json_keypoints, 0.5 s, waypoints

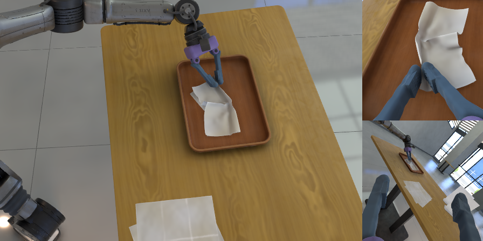R 440 -140 1023, 4 100 -7, 92 -1 40, 100. L 433 716 784, 70 -28 -65, -37 -93 1, 1. Camera 787 62 1769, -31 42 -85, 81 59 0
{"right": {"points": [435.3, -260.0, 1031.3, 385.0, -140.0, 998.7, 494.9, -140.8, 1047.1]}, "left": {"points": [348.4, 749.5, 862.8, 428.7, 705.7, 784.4, 436.6, 725.5, 784.3]}}

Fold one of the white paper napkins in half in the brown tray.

{"right": {"points": [435.1, -260.3, 1031.2, 384.8, -140.2, 998.7, 494.7, -141.1, 1047.1]}, "left": {"points": [362.1, 785.9, 865.2, 434.2, 734.7, 783.5, 443.8, 752.3, 783.4]}}
